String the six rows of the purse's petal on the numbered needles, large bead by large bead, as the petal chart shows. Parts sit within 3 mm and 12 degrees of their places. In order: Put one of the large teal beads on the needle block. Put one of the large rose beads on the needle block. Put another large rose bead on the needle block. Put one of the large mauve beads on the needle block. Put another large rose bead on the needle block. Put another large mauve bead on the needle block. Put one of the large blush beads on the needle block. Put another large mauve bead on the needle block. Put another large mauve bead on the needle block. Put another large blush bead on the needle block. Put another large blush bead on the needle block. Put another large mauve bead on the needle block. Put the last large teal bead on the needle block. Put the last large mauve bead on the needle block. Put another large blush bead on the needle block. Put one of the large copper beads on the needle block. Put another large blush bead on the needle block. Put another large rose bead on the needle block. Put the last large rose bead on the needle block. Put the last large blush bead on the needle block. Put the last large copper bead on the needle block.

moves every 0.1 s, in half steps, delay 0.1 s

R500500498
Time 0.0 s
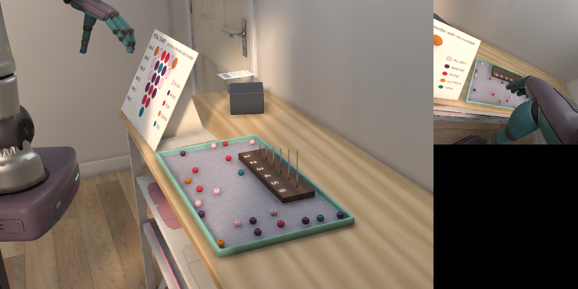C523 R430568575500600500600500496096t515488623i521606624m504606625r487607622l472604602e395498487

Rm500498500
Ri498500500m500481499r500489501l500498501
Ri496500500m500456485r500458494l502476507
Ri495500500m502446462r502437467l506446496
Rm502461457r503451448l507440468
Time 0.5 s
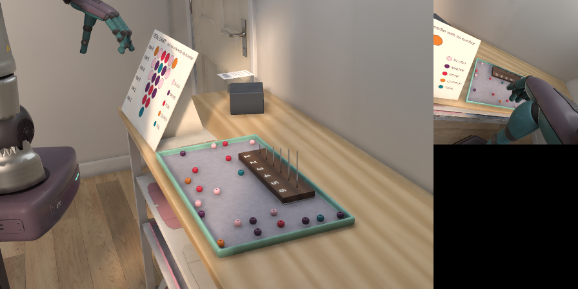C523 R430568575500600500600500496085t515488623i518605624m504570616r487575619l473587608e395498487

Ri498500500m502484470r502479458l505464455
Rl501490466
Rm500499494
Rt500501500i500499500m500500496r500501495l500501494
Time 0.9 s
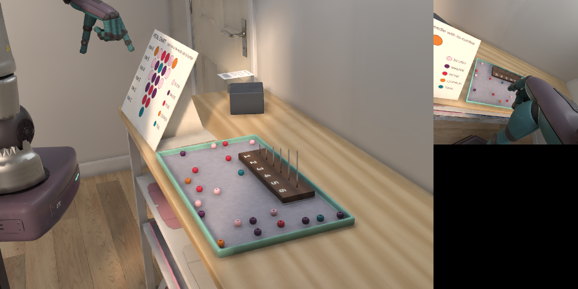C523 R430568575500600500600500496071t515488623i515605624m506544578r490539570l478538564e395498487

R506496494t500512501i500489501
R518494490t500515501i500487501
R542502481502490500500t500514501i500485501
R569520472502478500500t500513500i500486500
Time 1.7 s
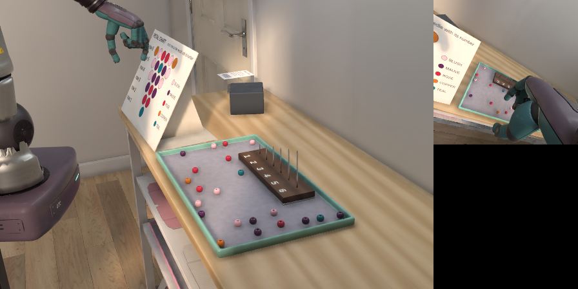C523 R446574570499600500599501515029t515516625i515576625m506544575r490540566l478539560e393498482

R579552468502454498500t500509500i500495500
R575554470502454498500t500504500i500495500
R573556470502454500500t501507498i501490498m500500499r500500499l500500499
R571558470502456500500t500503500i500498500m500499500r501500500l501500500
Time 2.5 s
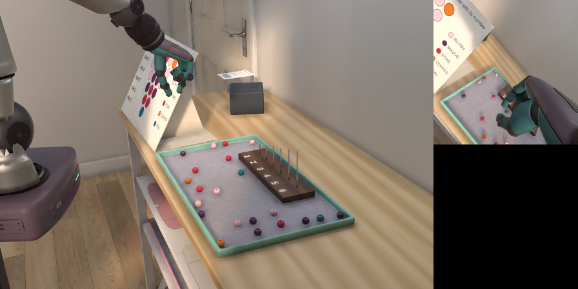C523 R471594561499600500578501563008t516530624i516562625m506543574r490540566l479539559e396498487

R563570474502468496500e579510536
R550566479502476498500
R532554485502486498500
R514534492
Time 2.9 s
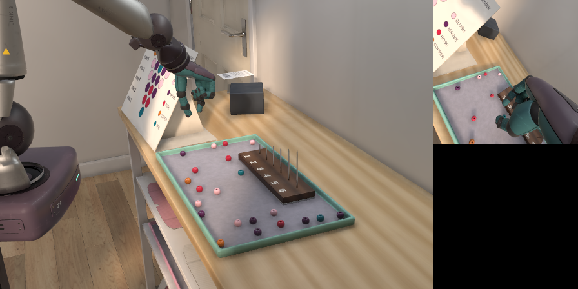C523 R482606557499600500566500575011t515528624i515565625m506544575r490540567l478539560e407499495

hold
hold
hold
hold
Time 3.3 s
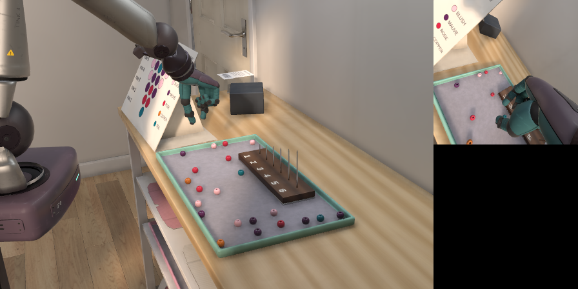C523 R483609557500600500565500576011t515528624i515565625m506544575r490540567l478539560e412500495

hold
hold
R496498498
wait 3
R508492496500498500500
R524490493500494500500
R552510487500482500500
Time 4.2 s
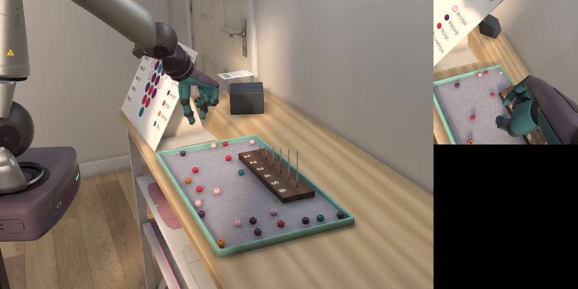C523 R483609557500600500565500576011t515528624i515565625m506544575r490540567l478539560e412500495

R576538484500470500500
R588562480500460500500
R588576482500456500500
R578588482502456500500
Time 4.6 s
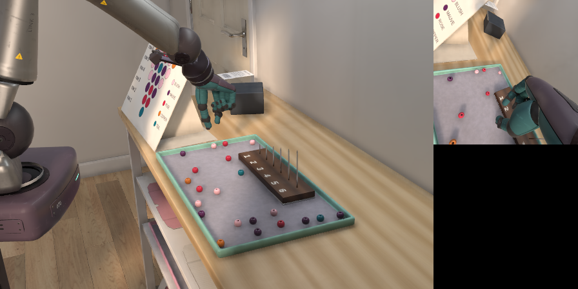C523 R494613555500600499553501585011t515528624i515565625m506544575r490540567l478539560e425504495

R566594484502458500500
R544584489502468498500e598566486
R524564493502480498500
R508536498
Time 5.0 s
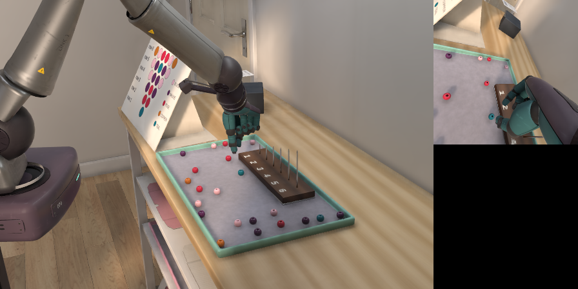C523 R506629553499600500530501595011t515528624i515565625m506544575r490540567l478539560e447516492

R502516498
hold
hold
hold
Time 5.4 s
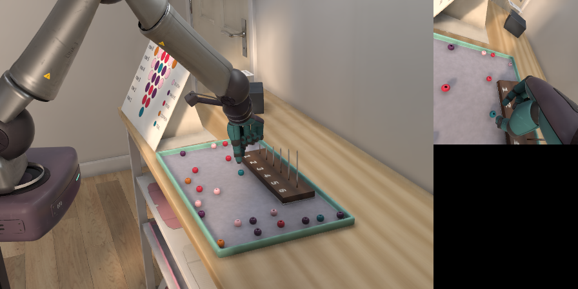C523 R508634553500600500526500596011t515528624i515565625m506544575r490540567l478539560e451519492

R498522498
R498546498
R498554498
R498544498
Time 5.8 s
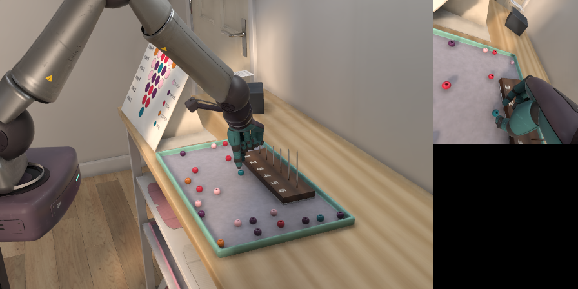C523 R508638553500600500527500596011t515528624i515565625m506544575r490540567l478539560e454521492

R496528498
R496518498
hold
hold
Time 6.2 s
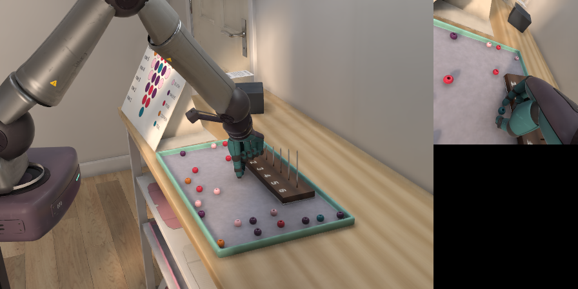C523 R508644553500600500527500596011t515528624i515565625m506544575r490540567l478539560e458525490

hold
R498496498500502500500
R498494498i499501500
R498496498
R498500498
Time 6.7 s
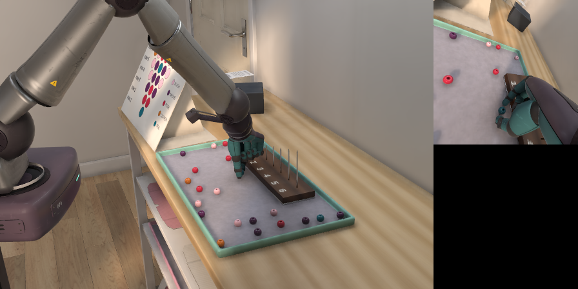C523 R508644553500600500527500596012t515528624i515566625m506544575r490540567l478539560e458525490

hold
Rt500505500i501495500m500500499
hold
Rt500505500
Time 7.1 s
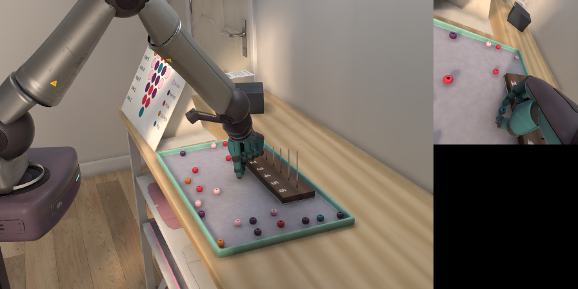C523 R508644553500600500527500596008t515530624i515564625m506544574r490540567l478539560e458525490

Rt500505500i500495500
Rt500500499i500495500
Rt500503499i500497499r500500499l501500499
Rt501508497i501493497m500500497r500500497l501500497
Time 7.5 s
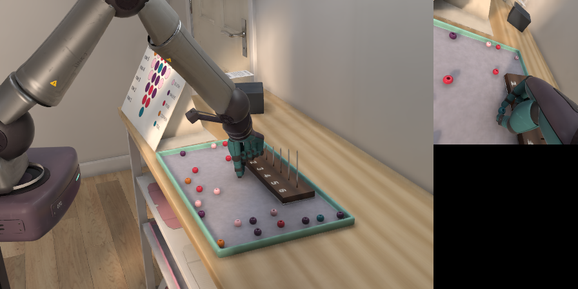C523 R508644553500600500527500596005t515532624i515560626m506544574r490540567l478539560e458525490

Rt501511497i501493497
R498494498i501493497m500500497r500500497l501500497
R498482500m500500497r500500497l501500497
R506466510500506500500m500500497r500500497
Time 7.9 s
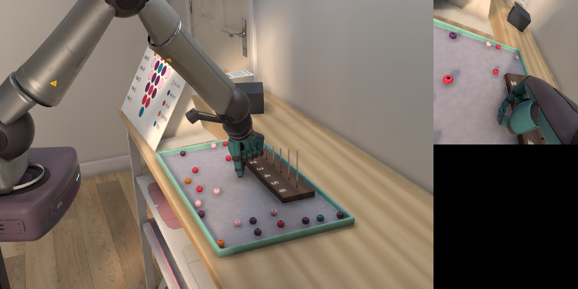C523 R508644553500600500527500596003t515533624i516559625m506544571r490540563l479539556e458525490

R519448526500514500500i501493498m500500497r500500497l500500498
R533440545500524500500
R541444559498532500500m500500497r500500497l500500498
R548452569498534500500
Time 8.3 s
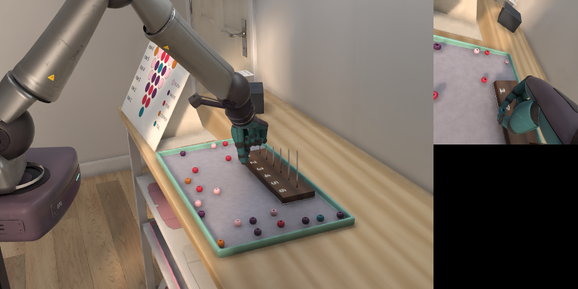C523 R511636558499600500536500593003t515534624i516560625m506544568r491540560l479539554e454521495

R552464573500534498500i501492498m500500497r500501498l500501498
R546478565500528498500
R533494547500518498500m500501498r499501499l500501499
R519502528
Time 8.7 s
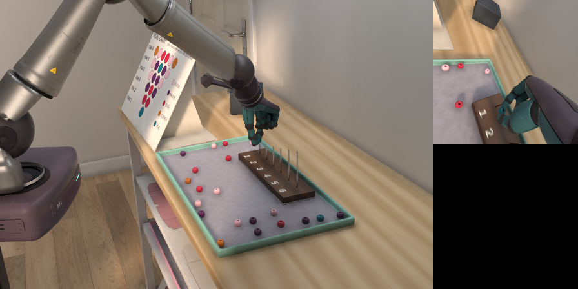C523 R519630570499600499553501585003t514534624i516559625m506544564r491541557l479540552e450521508

hold
Rt502509498m500500499r500501499l500501499
hold
hold
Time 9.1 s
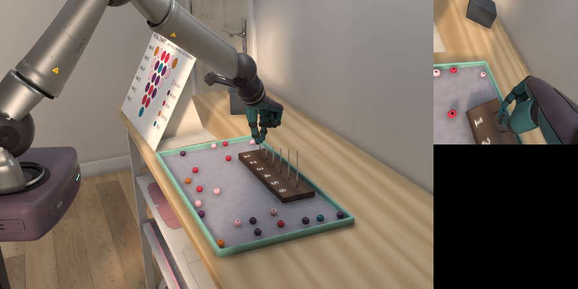C523 R521631572500600499555501584003t515534624i516559625m507545563r490541556l478541551e450523512

Rr500502499
hold
R496502500
R496504500
R496508500
R498510500
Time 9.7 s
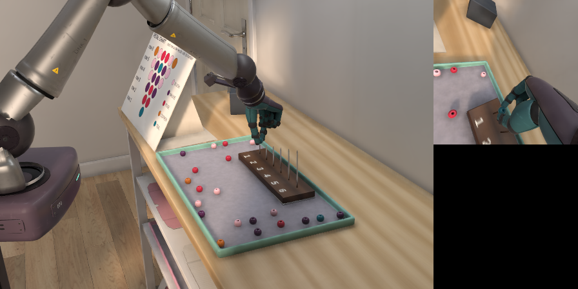C523 R521631572500600499555501584003t515534624i516559625m507545563r490543556l478541551e450523513

R498512498
R498512498
R498512498
R498512498
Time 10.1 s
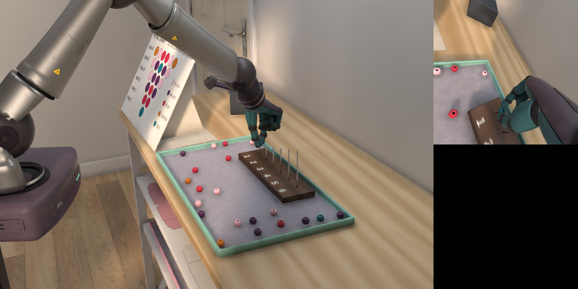C523 R521634573500600499555501584003t515534624i516559625m507545563r490543556l478541551e451524512

R498512498
R498512498
R498512498
R498512500t502507498i501494498e506508506
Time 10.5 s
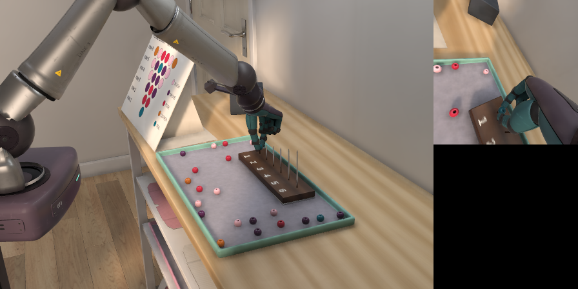C523 R521636573500600499555501584003t515534624i516559625m507545563r490543556l478541551e453526512

R498510500t500502499i500498499e504506506
R498508500t500499500i500501500e504506506
Rt500497500i500503500e504504502
R498502498t500496500i500505500
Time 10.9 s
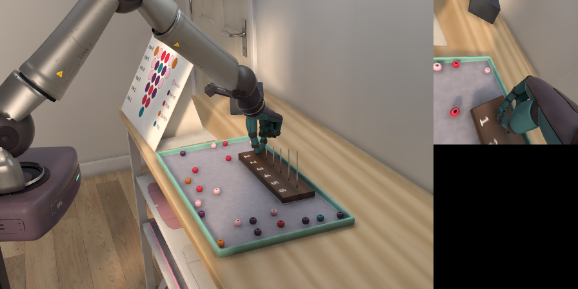C523 R521638573500600499555501584005t515532624i516560625m507545563r490543556l478541551e454527513

hold
Rm500500502r500499502l500499501
Rm500498507r500498506l500498505
Rm500499509r500498504l500499504
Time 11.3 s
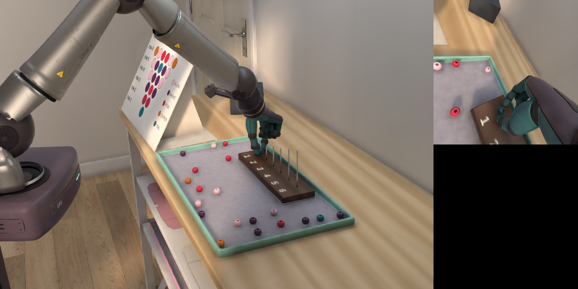C523 R521639573500600499555501584011t515529624i516565625m507545563r490543556l478541551e454527513

R498492498502502500500r500497504l501499506
R498480498i499500500m500500505r500499505
R492464498m500500502l501499504
R482450498m500500502r500501503l500500502
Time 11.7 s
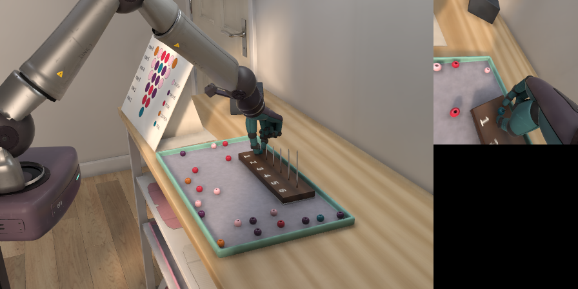C523 R521638573500600500555500583011t515528624i515565625m507543572r490540563l479539557e454526512

R458450503
R430464508r500500501
R408490510
R402514512
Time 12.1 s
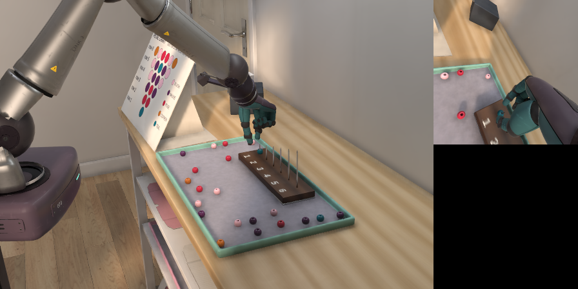C523 R515630573500600500555500583011t515528624i515566625m507543574r490540566l479539560e447520512

R420528510
R448532505
R472526501
R488516498
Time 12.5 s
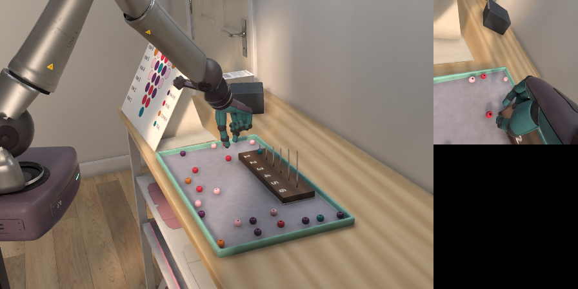C523 R502634575500600500555500583011t515528624i515566625m507543574r490540566l479539560e445517509

hold
hold
hold
R498514498502498500500
R498530500
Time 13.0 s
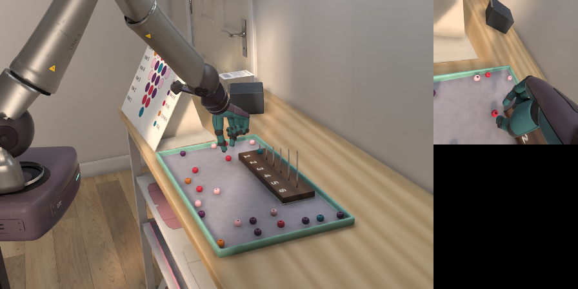C523 R500636575500600500555500583011t515528624i515566625m507543574r490540566l479539560e446518509

R500540498500498500500
R498534500
R498526498
R498516498
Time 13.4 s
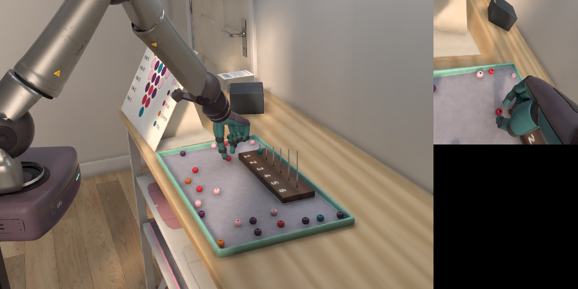C523 R500642575500600500554500584011t515528624i515566625m507543574r490540566l479539560e451522507

hold
hold
hold
Rt500505500i500496500
hold
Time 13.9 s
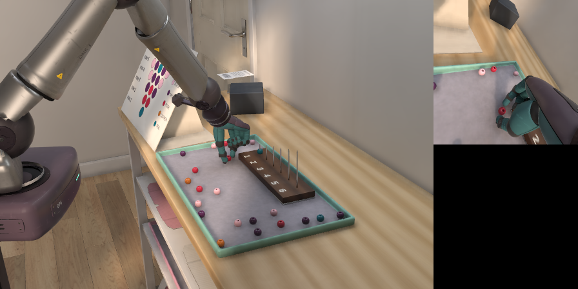C523 R500644575500600500554500584011t515528624i515566625m507543574r490540566l479539560e453524506

Ri500496500
Rt500504500i500496500
Rt501500500i500495500
Rt501503499i501497499
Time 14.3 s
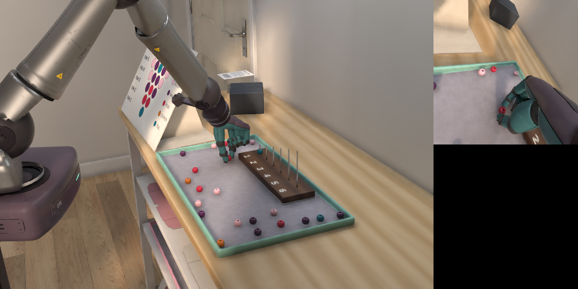C523 R500644575500600500554500584004t515533625i515562626m507543574r490540566l479539560e453524506

R498500498t501508497i501493497m500500497r500500498l500500498
Rt500510497i501493497r500500497l501500497
R498496498t500510497i501492497m500500497
R498486498t500509498i501492498m500500497r500500497l501501497
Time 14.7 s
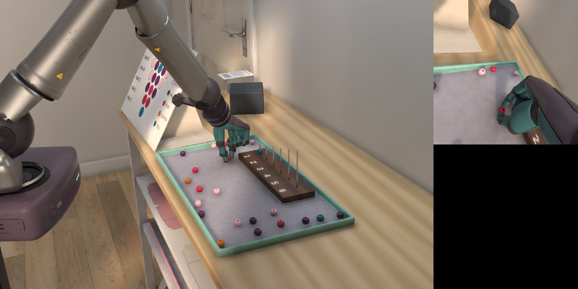C523 R500644575500600500554500584003t515534624i516560625m507544572r490540563l479539557e453524506

R504472496m500500497r500500497
R522452485m500500497r500500497l500500498e466476513
R543438473m500500497r500500497l500500498e462474513
R567434460e472480507
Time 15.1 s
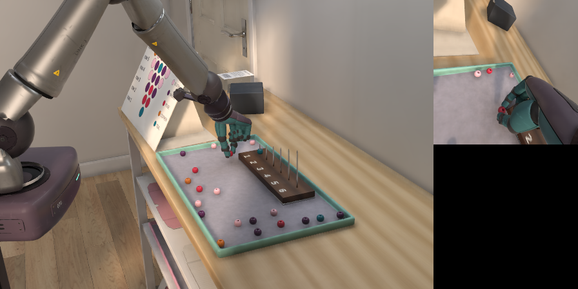C523 R503639574500600500554500584003t515534624i515561625m507544568r491540560l479540554e450521507

R581436454m500500497r500501497l500501498e488490500
R587448450e504502496
R585460450m500500497l500501498e516510494
R567480458m500501498r499501499e522516493
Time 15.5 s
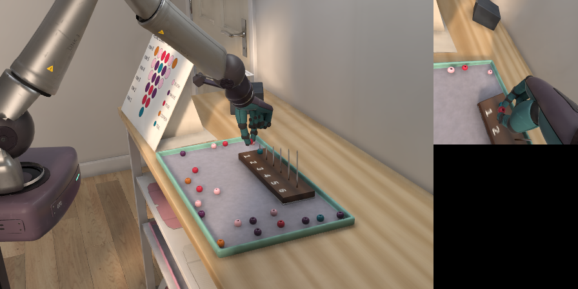C523 R516629567500600500554500584003t515534624i515561625m507544565r491541557l479541552e447519507

R545494471e520516496
R524500483
Rr500502499l500501500
hold
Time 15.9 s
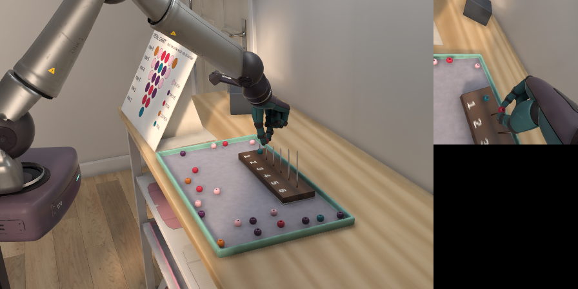C523 R524628563500600500554500584003t515534624i515561625m507545563r490542556l478541551e450521507

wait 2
R498502498
R496504498
R496508496
R496510498
